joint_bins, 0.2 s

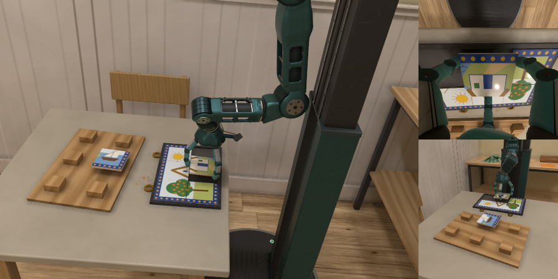R joints -11 -18 108 -29 -111 -56, 244 -10 796, 5 7 -100, 47 88 8, 107, tips 0 -64 153, 55 32 153, -51 29 153. Torso joints 768. Base. Camera 222 1017 1599, 2 -83 -56, -100 -7 7

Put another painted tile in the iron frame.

128 127 127 129 129 130 159 128 127 128 128 128 128 128 128 128 128 128 128 128
